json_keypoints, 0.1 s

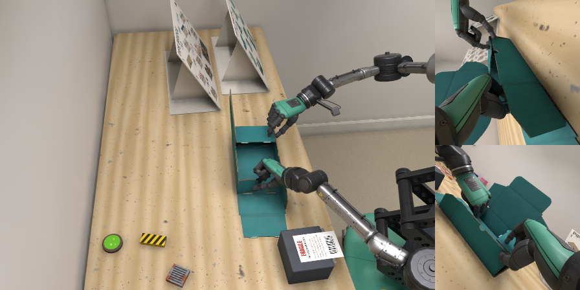R 620 -21 80, 38 33 -86, 63 58 51, 14, tips 16 25 123, 15 63 124, 7 44 67, -10 41 59, -21 40 54. L 644 166 39, 65 16 -74, -31 95 -6, 0, tips 16 -38 124, 17 -50 125, 6 -45 62, -10 -43 56, -22 -41 51. Base. Camera 607 916 1001, 14 -67 -73, -97 -23 2
{"right": {"points": [574.2, -60.8, 183.7, 609.8, -30.5, 71.9, 631.0, -11.0, 88.9], "thumb": [15.6, 24.8, 123.4], "index": [15.4, 62.8, 124.3], "middle": [6.5, 44.0, 66.5], "ring": [-9.7, 41.4, 59.4], "little": [-21.3, 40.2, 53.7]}, "left": {"points": [566.1, 146.4, 127.8, 641.1, 175.7, 38.2, 647.3, 156.7, 39.5], "thumb": [15.6, -37.5, 124.1], "index": [16.9, -49.7, 125.1], "middle": [6.1, -44.9, 62.4], "ring": [-10.0, -43.0, 55.6], "little": [-21.8, -41.3, 51.2]}, "base": [0.0, 0.0, 0.000]}

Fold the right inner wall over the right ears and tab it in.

{"right": {"points": [574.2, -59.6, 183.3, 608.2, -30.1, 70.9, 628.5, -10.7, 86.7], "thumb": [14.7, 25.0, 123.8], "index": [15.4, 61.8, 124.3], "middle": [6.5, 44.0, 67.5], "ring": [-9.9, 41.1, 59.8], "little": [-20.9, 40.2, 53.6]}, "left": {"points": [567.5, 147.3, 124.4, 641.7, 176.9, 34.3, 648.0, 158.0, 35.5], "thumb": [21.7, -55.7, 117.7], "index": [20.7, -30.3, 116.2], "middle": [6.1, -45.0, 62.3], "ring": [-10.1, -43.3, 55.4], "little": [-21.1, -40.5, 51.4]}, "base": [-0.1, 0.0, 0.000]}
